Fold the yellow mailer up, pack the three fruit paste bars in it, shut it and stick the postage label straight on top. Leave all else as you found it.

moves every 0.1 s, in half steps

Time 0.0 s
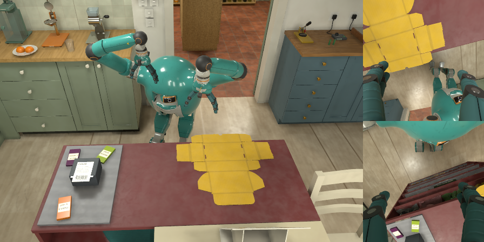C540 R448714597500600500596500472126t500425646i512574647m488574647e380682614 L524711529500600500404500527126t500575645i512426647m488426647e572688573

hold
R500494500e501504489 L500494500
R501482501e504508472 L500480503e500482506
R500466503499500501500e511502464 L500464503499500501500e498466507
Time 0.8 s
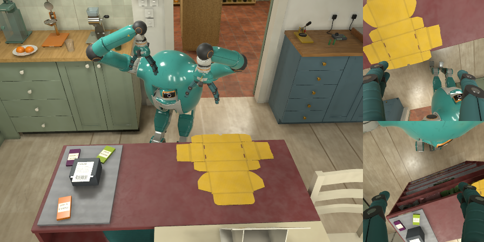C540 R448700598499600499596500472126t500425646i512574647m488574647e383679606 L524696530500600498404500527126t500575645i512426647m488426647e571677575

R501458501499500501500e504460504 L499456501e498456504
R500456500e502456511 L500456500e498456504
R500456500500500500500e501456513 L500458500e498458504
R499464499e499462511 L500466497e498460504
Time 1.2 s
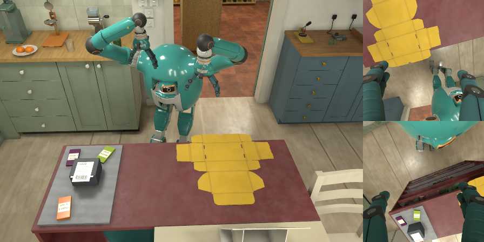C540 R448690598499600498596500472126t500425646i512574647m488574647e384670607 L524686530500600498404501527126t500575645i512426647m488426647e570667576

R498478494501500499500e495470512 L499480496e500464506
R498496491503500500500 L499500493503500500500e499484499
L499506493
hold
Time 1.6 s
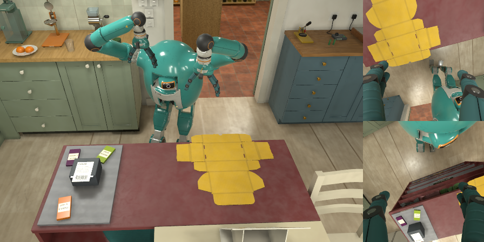C540 R448690596499600500596501472126t500425646i512574647m488574647e383666609 L524687529500600500404500527126t500575645i512426647m488426647e570663576

hold
hold
hold
B501502501
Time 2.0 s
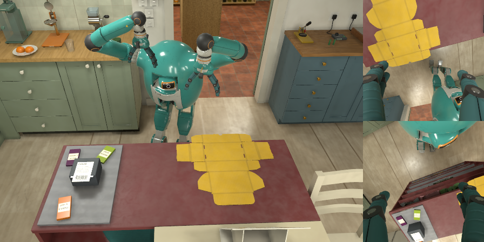C540 R448689597499600500596501472126t500425646i512574647m488574647e383666609 L524686529500600500404500527126t500575645i512426647m488426647e570663576

B502506504
B503510507
B505515510
L503500500 B506519512
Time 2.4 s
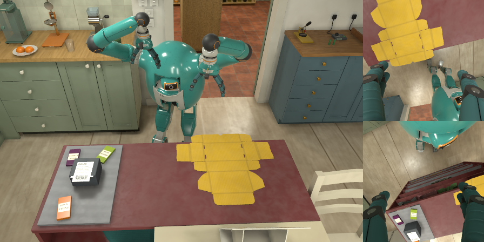C540 R454689593499600500597501475126t500425646i512574647m488574647e388666604 L531686527500600500403500525126t500575645i512426647m488426647e575663575

B507523514
B508526517
B510529519
B511532521
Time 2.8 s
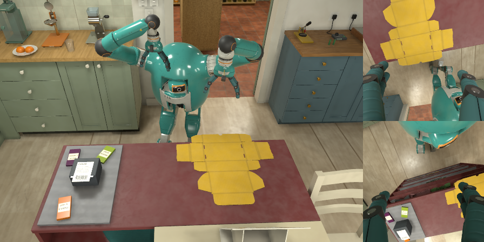C540 R467689585499600500598501480126t500425646i512574647m488574647e400666594 L548686523500600500402500519126t500575645i512426647m488426647e589663574

B511534522
B511536524
B512537525
B512539525
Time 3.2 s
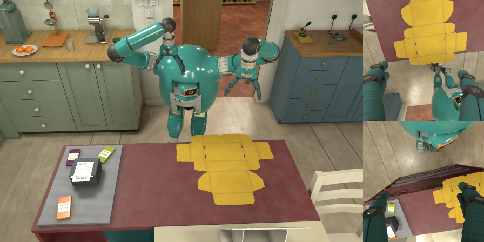C540 R487689575499600500599501487126t500425646i512574647m488574647e419666579 L572686519500600500401500512126t500575645i512426647m488426647e608663573

B512539525
B512538525
B512537524
B512536523
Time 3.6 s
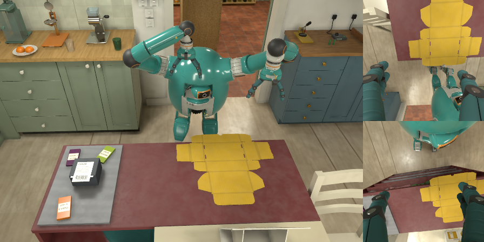C540 R508689566499600500600501494126t500425646i512574647m488574647e440666565 L597686517500600500400500505126t500575645i512426647m488426647e630663573

B511535522
B510532521
B509530520
B508526517
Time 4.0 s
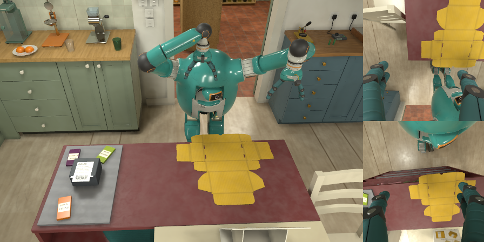C540 R525689561499600500600501500126t500425646i512574647m488574647e459666555 L616686516500600500400500499126t500575645i512426647m488426647e648663575

B507522515
B506518512
B505515510
B504511507
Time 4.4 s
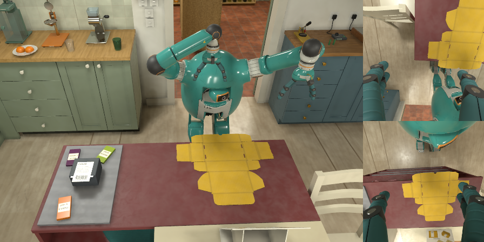C540 R537689558499600500600501504126t500425646i512574647m488574647e471666549 L630686517500600500400500495126t500575645i512426647m488426647e658663576

B502506504
R497500500501500499500
hold
hold
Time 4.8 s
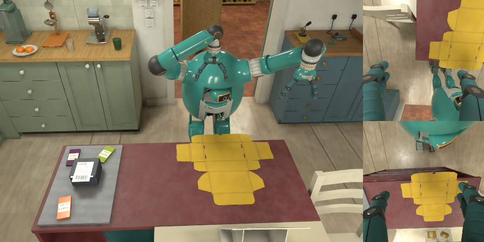C540 R537689557500600500600500504126t500425646i512574647m488574647e472666548 L631686517500600500400500495126t500575645i512426647m488426647e660663576

hold
hold
hold
R500502497
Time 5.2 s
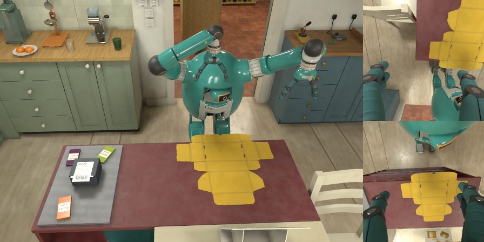C540 R538689557500600500600500504126t500425646i512574647m488574647e472666548 L631686517500600500400500495126t500575645i512426647m488426647e660663576

R503504492499502496500
R509510484498506494500
R513514475496508493500
R517518468496510490500
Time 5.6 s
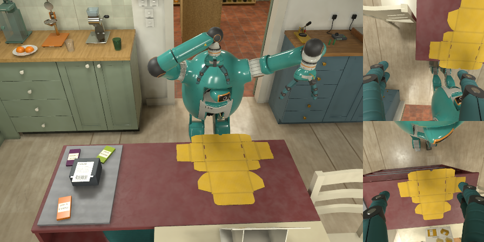C540 R539691554503600499600497501126t500425646i512574647m488574647e472668547 L631686517500600500400500495126t500575645i512426647m488426647e660663576

R519522459495510486500
R521526449493512483500
R522530440490514482500e483522493
R524532433488516481500e482522495
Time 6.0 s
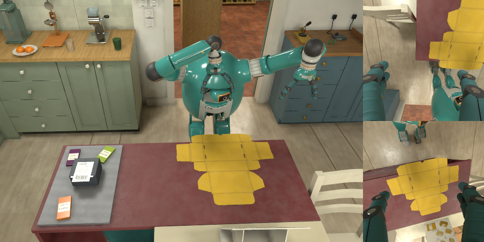C540 R545697541516598492598483491126t500425646i512574647m488574647e469673545 L631686517500600500400500495126t500575645i512426647m488426647e660663576

R523536423487518479500e479530492
R522540416484518479500e476534492
R517542407480516478500
R513544400477516477500
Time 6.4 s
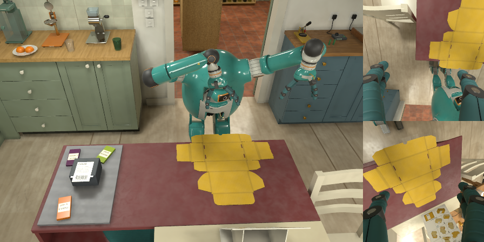C540 R550706523529593478592466482126t500425646i512574647m488574647e465680543 L631686517500600500400500495126t500575645i512426647m488426647e660663576

R509544396474516477500
R505546394473516479500
R498546395469514480500e466544501
R493542396464510481500
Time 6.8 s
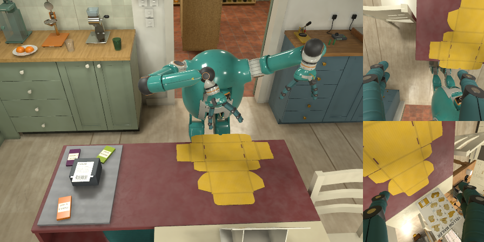C540 R551715500539581456584449482126t500425646i512574647m488574647e459690542 L631686517500600500400500495126t500575645i512426647m488426647e660663576

R492534403461508481500
R492522413460506479500
R499510426459502478500
R505492439456498478500
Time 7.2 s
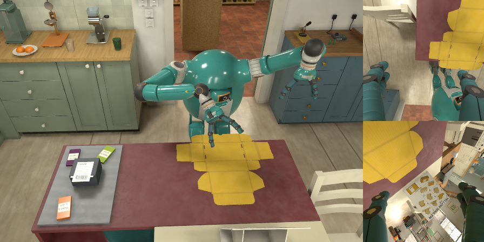C540 R550719483548561437576435494126t500425646i512574647m488574647e453700543 L631686517500600500400500495126t500575645i512426647m488426647e660663576

R510478454455494476500
R513468470453490475500e477544510
R514466485453486475500e477542513
R515464502456482478500e477542513
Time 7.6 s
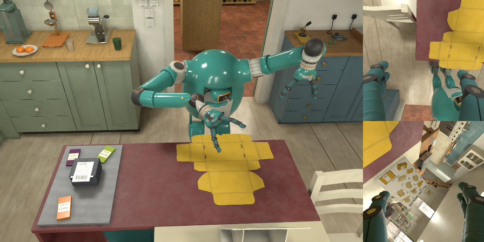C540 R554711476563524426560425527126t500425646i512574647m488574647e448709545 L631686517500600500400500495126t500575645i512426647m488426647e660662577

R517470517457478482500e479546513
R518474532454474485500e479546516
R518470548452468489500e478542517
R519472558451462496500e481538517
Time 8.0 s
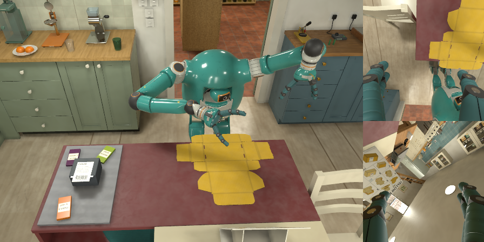C540 R558704485579494439543434562126t500425646i512574647m488574647e444718548 L631686517500600500400500495126t500575645i512426647m488426647e660663576

R518464562446460502500e484524515
R515454559438460512500
R518462556429464523500
R519468558419466529500
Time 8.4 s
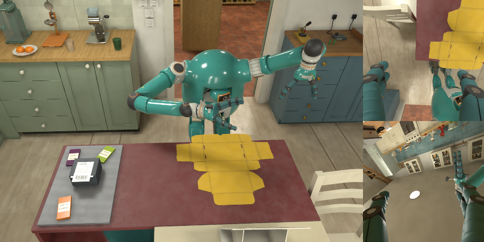C540 R562696498594482470526477594126t500425646i512574647m488574647e442720550 L631686517500600500400500495126t500575645i512426647m488426647e660663576

R518490556413468537500
R514514552410468543500
R506534543411470547500
R495550531416470550500e507470493
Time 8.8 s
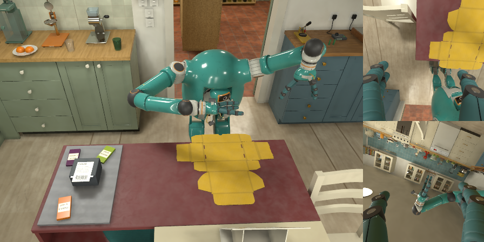C540 R564700509600504499500546589126t500425646i512574647m488574647e443714549 L631686517500600500400500495126t500575645i512426647m488426647e660663576

R483560517422472551500e510472494
R474566504428472551500e509472495
R462566494433472554500e507470496
R450566483442476555500e507474496
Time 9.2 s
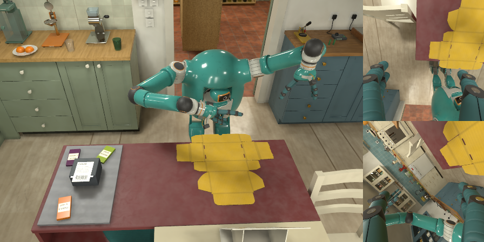C540 R558714510592538507465575556126t500425646i512574647m488574647e444708548 L631686517500600500400500495126t500575645i512426647m488426647e660663576

R439558474446478553500e506472498
R434552468453478552500e507472499
R430544466460480551500e509474498
R428532465466482549500e507476499
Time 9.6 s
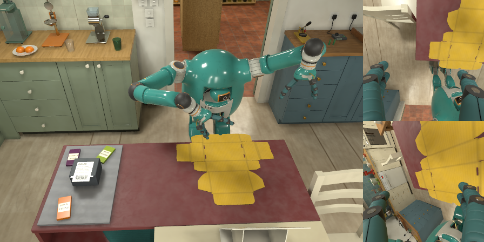C540 R541727502567574500427566516126t500425646i512574647m488574647e445703548 L631686517500600500400500495126t500575645i512426647m488426647e660662577

R426530464472486547500e506482498
R428518467475488544500e504484499
R428512470481490541500e504486499
R435504475485492537500e506482500
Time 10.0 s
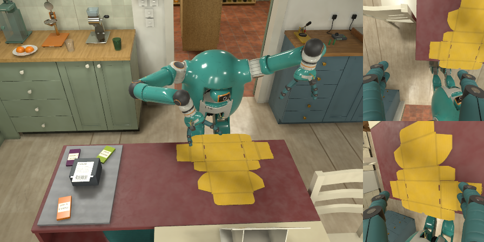C540 R527731496545589492411545501126t500425646i512574647m488574647e446700547 L631686517500600500400500495126t500575645i512426647m488426647e660663576

R440502478487494533500e504482502
R449498481488494529500e504484502
R455500486493496525500e503492500
R465496488495498518500e501496499
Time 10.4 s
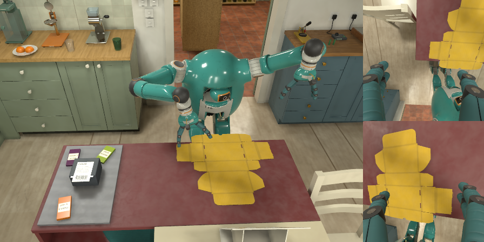C540 R514731491524596485403523494126t500425646i512574647m488574647e447697548 L631686517500600500400500495126t500575645i512426647m488426647e660662577

R474498491496498514500
R482496495498500510500
R490494498498500504500
hold
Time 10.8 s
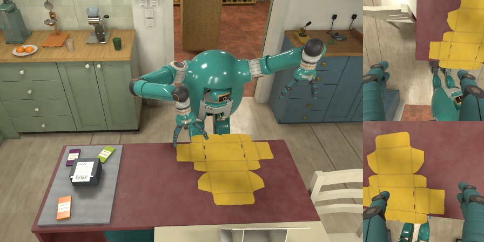C540 R510730490518597484402517493126t500425646i512574647m488574647e447696548 L631686517500600499400500495126t500575645i512426647m488426647e660663576

hold
hold
hold
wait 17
R505518485496500501500t500507500i500494500m500493500 L481534479494500502500t500493500i500507500m500507500
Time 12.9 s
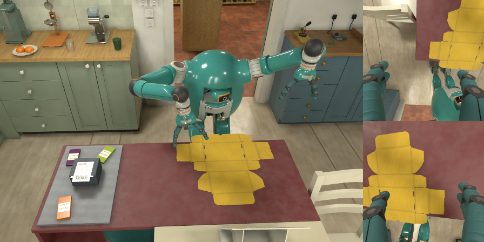C540 R510730490518597484402517493126t500425646i512574647m488574647e447696548 L631686517500600500400500495126t500575645i512426647m488426647e660663576

R513536470493500501500t500512500i500488500m500488500 L466568458491502505500t500488500i500512500m500512500
R516546464493500501500t500511500i500489500m500489500 L459584448490502506500t500489500i500512500m500512500
R515542463492500500500t500509499i500489499m500490499 L459580448487500506500t500491500i500511500m500511500e502520482
R513540464490500498500t500507500i500489500m500489500 L458580449487500506500t500493500i500511500m500511500e500518482
